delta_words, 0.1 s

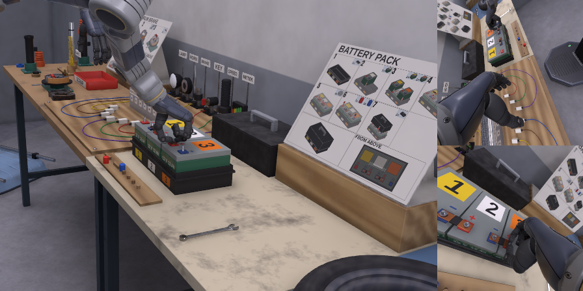R -88 432 1249, 0 100 0, 93 0 36, 0, tips 17 35 105, 19 56 107, 6 43 71, -10 41 63, -21 39 57. L -394 283 1646, -19 97 18, -69 -26 67, 85, tips 15 3 124, 21 -97 125, 4 -97 125, -12 -98 122, -27 -94 107. Base. Camera 534, 2 32 95, 100 -6 0

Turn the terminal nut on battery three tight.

R left 1 down 3 cw 10t501505498i501493497m500500499r500500499l500501499 L right 0 tipaway 0 open 1t500500499i500500500m500500500r500500500l499497499 B500500500
